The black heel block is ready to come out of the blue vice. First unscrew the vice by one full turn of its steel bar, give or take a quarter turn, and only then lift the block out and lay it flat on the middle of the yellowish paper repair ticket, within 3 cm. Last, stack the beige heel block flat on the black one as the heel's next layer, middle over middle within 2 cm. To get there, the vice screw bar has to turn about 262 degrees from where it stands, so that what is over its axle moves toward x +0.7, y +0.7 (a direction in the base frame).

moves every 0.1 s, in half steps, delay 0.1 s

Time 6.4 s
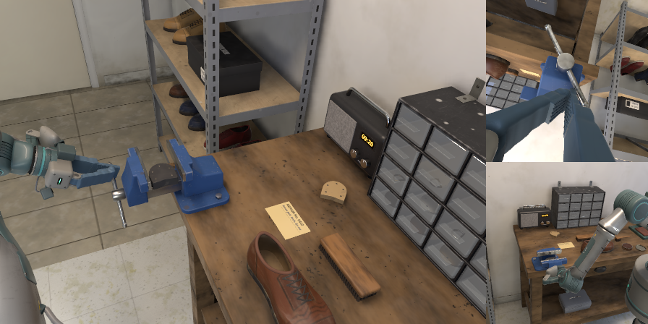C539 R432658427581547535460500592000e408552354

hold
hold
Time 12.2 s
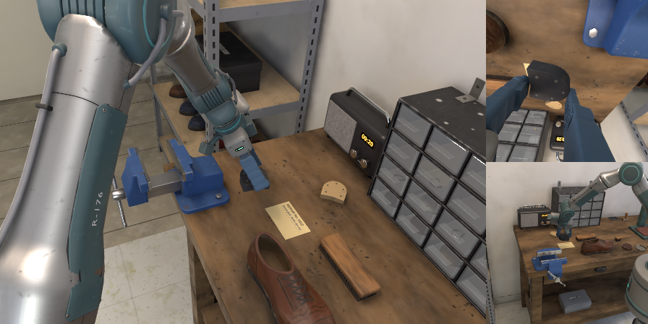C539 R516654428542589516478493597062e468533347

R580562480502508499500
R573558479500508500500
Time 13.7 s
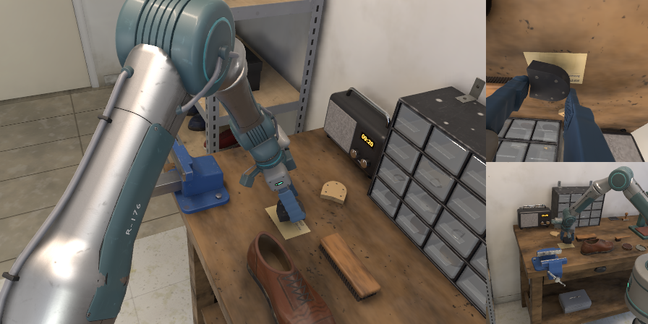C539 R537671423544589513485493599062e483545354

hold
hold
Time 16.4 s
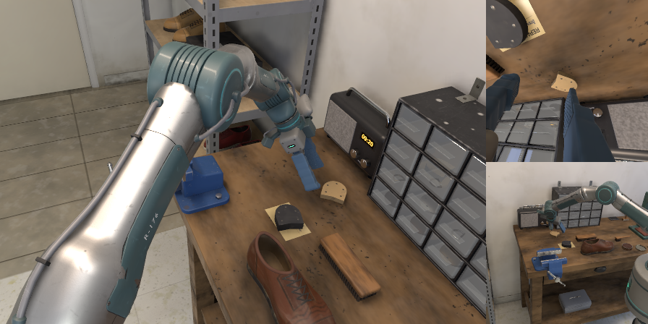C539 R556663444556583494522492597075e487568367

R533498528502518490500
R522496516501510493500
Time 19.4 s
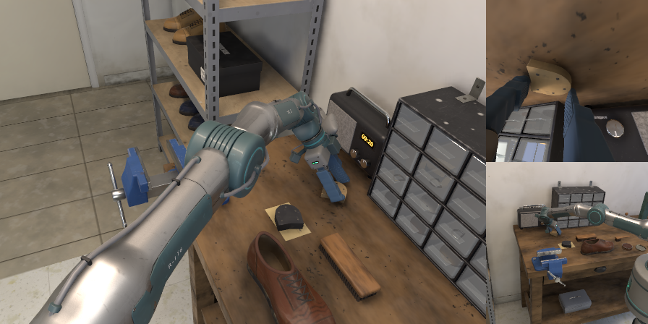C539 R576679447560579488531490595061e496600372

R497496495
hold
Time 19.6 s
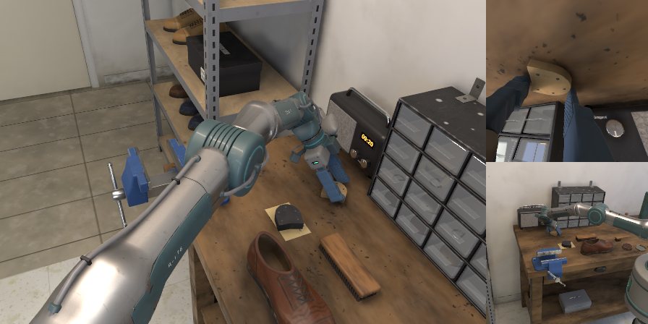C539 R576678446560579488531490594061e496600372

hold
hold
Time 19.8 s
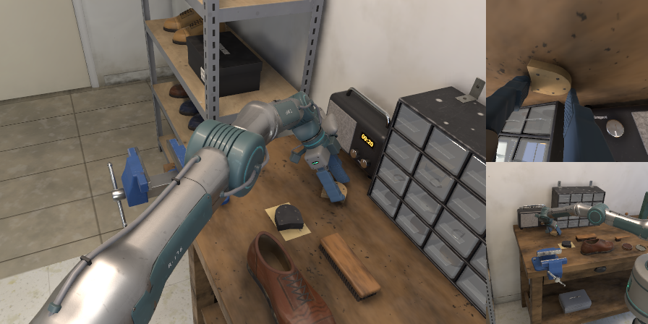C539 R576679446560579488531490594061e496600372

R496480497
R493462495500498500500
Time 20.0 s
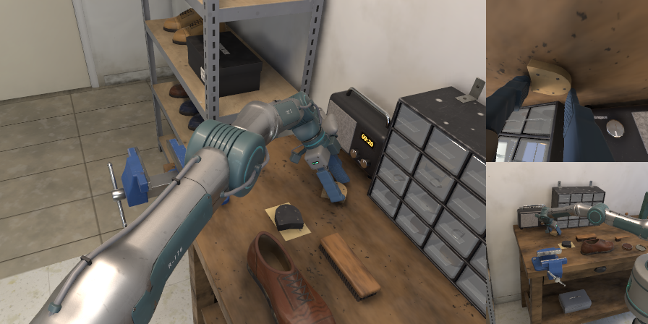C539 R576678446560579488531490594061e496600372

R479450486500492500500
R465448476500486500500
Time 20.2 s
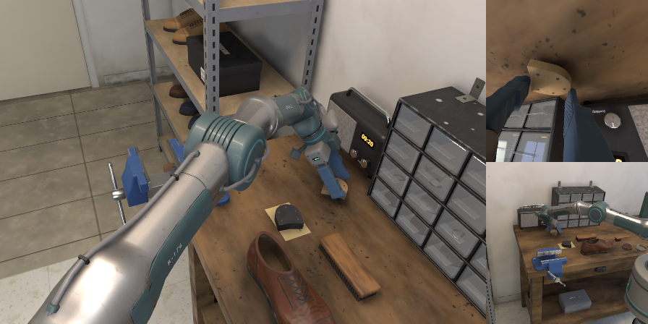C539 R575674446560579489530490595061e496597371

R448452466500480500500
R432462457500474500500
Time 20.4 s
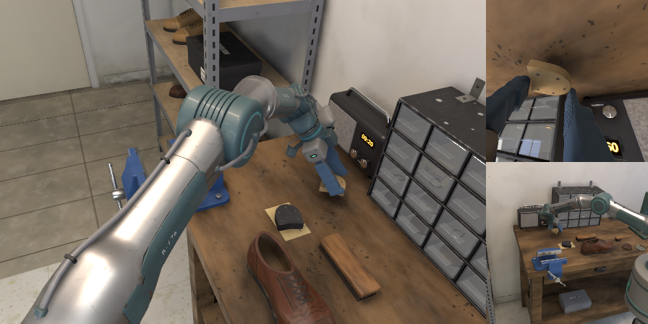C539 R571669444561579493524489597061e494583370

R419474450498470501500
R411486443498466501500
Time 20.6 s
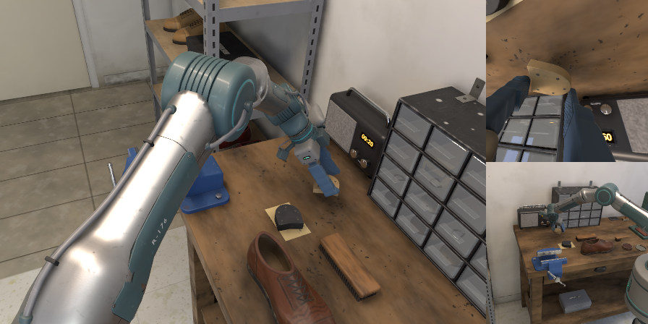C539 R564666439562578500513489598061e491569366

R410496441498466501500
R412506445497466504500
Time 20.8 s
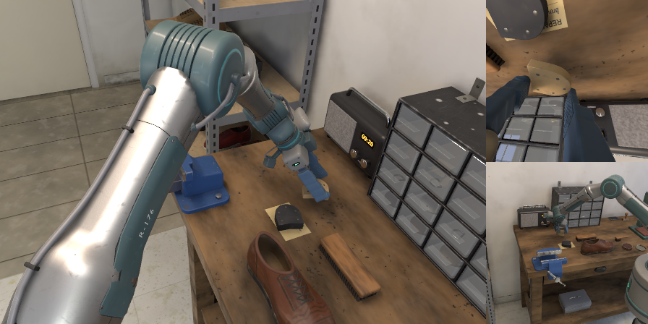C539 R554665433562578508501489599061e486557361

R423510453497472504500
R444510462498478501500
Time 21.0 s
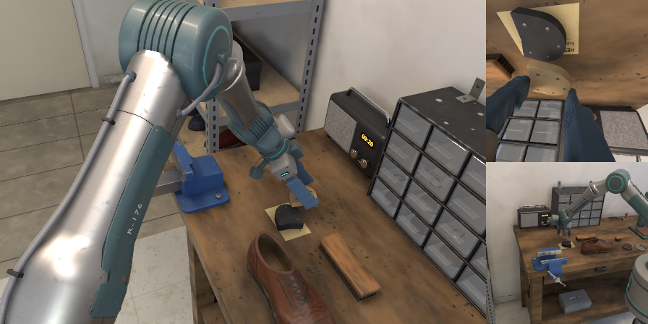C539 R545666428560579515488489599061e482548357

R461508473498486501500
R477506483498492501500
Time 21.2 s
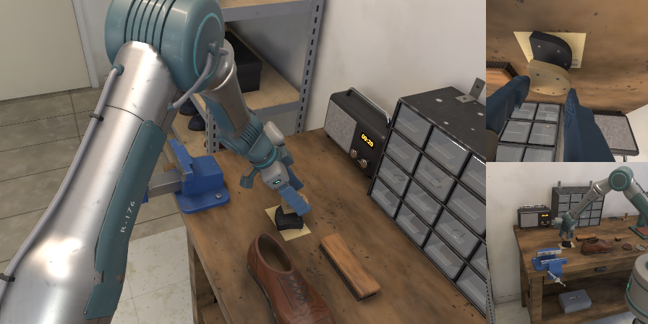C539 R539667424559579520480490598061e479543354

R488502490498496501500
hold
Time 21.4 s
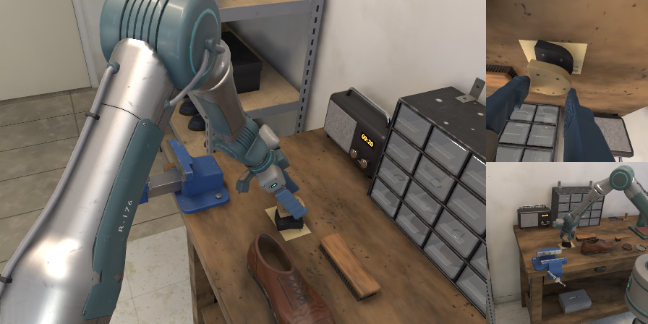C539 R538668423558579521479490597061e479543354

hold
hold
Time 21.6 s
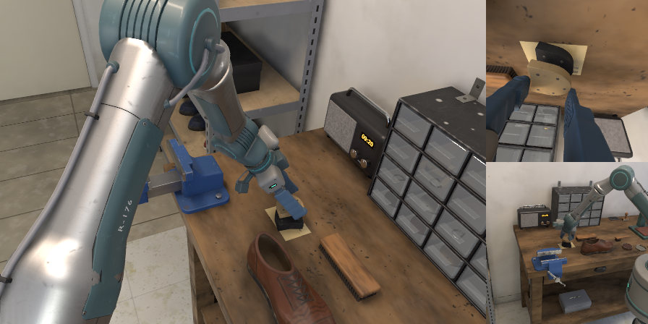C539 R538668423558579520479490597061e479543354

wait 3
R502498499
hold
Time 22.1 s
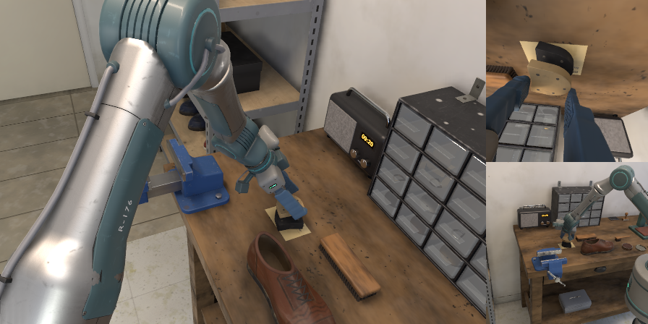C539 R538668423558579520479490597061e479543354

hold
hold
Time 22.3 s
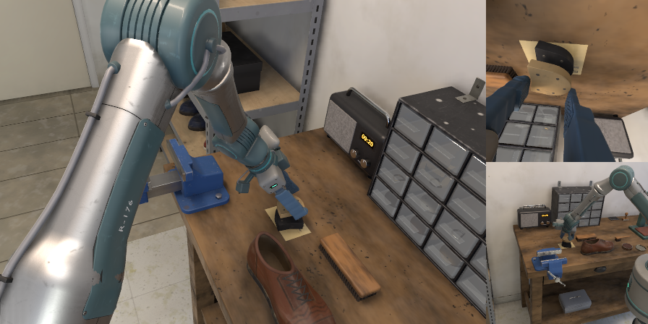C539 R538668424558579520479490597061e479543354

R500510500502500499500
R500522500503502501500
R500526500
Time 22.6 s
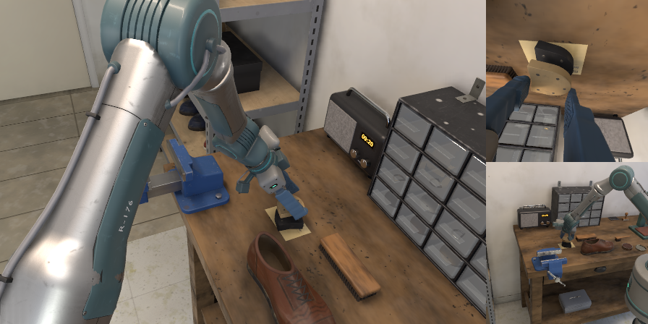C539 R538669424558579521479490597061e479544354

R500520500500502500517
R499512498
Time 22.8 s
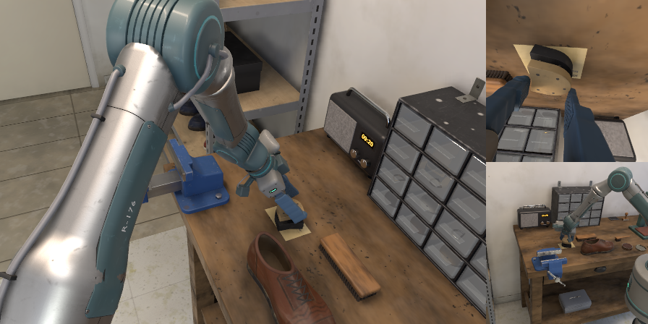C539 R539672424558579521480489597061e480546356

hold
hold
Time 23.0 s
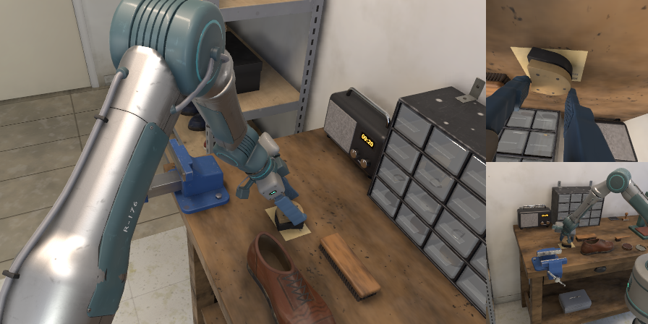C539 R539673424558579520480490598061e480547357

hold
hold
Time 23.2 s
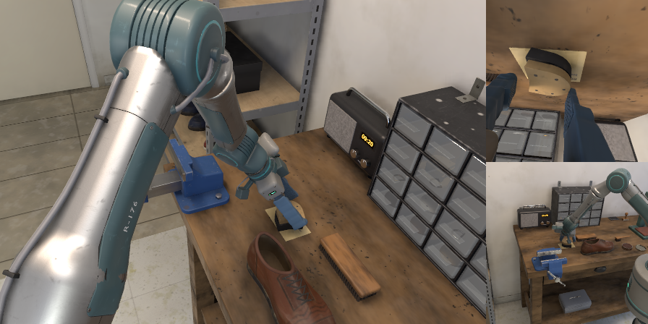C539 R538673424558579520480490597078e480547357

hold
hold
R491480496
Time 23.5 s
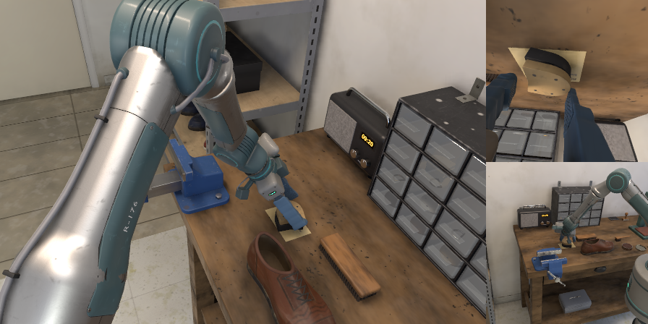C539 R538673424558579520480490597078e480547357

R479462495500500500512
R460440489
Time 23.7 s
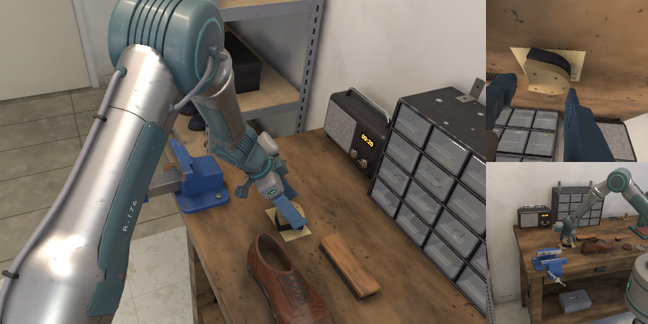C539 R537670424558579520480490597079e479544355

R443430483
R431426478
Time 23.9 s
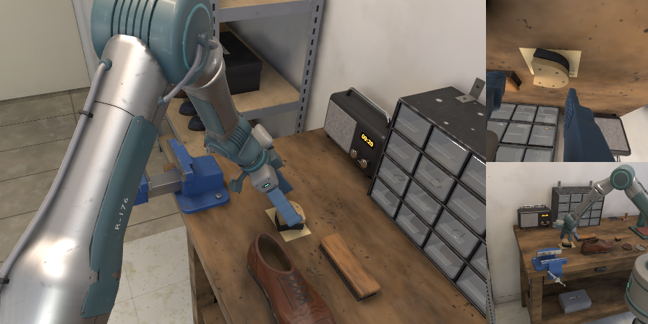C539 R533665423558579520480490597090e477542353

R432430475
R446444479
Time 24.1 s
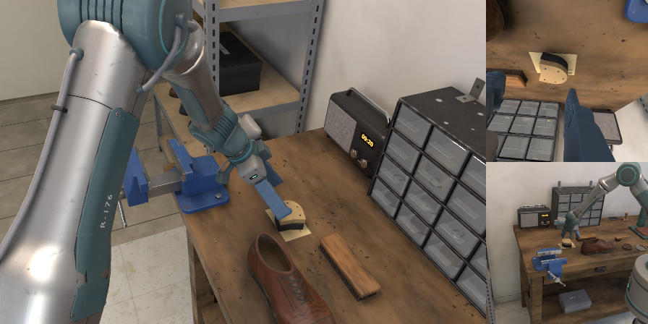C539 R526657420558579520480489597090e472535349

R460460485
R480480492
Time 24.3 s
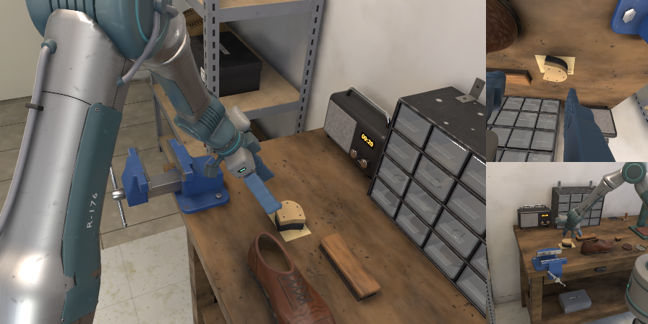C539 R520652418558579520480489597090e468531345

R494492497
hold
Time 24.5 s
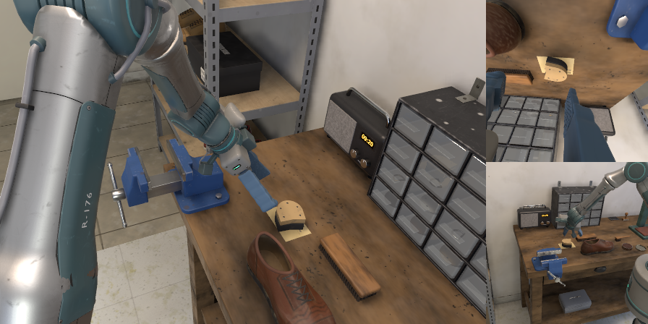C539 R519651418558579520480490597090e466529343

hold
hold
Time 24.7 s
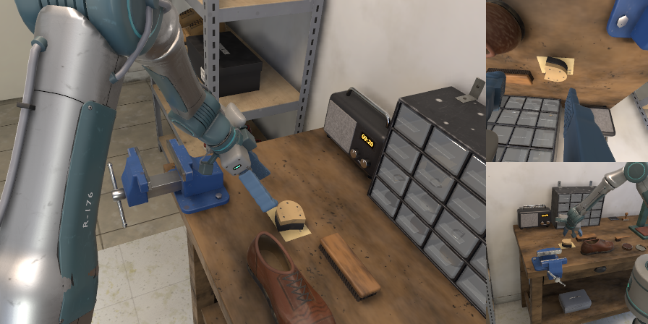C539 R519651418558579520480490598090e466529343

hold
hold
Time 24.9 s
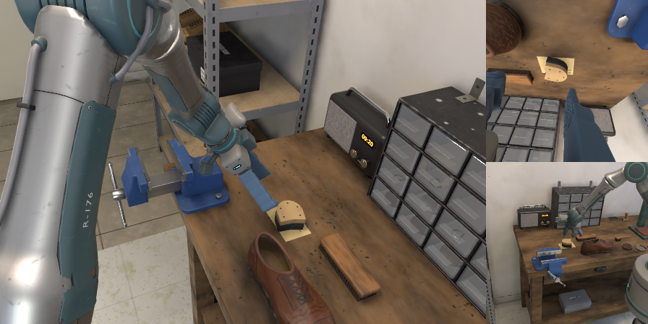C539 R519651418558579520480490598090e466529343

hold
hold
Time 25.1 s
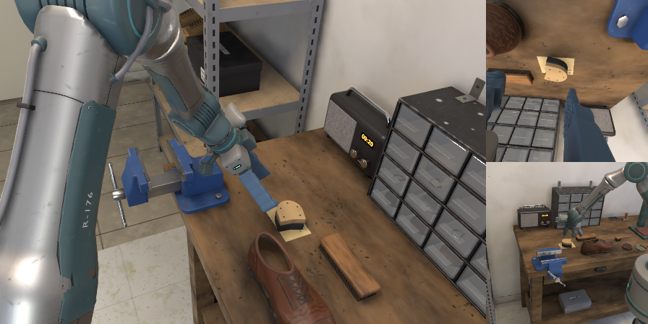C539 R519651418558579520480490598090e466529343

hold
hold
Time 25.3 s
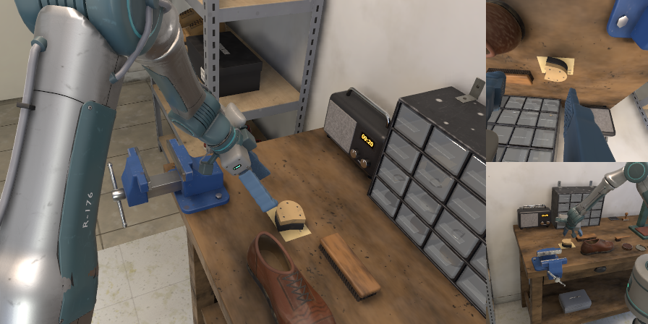C539 R519651418558579520480490598090e466529343

done
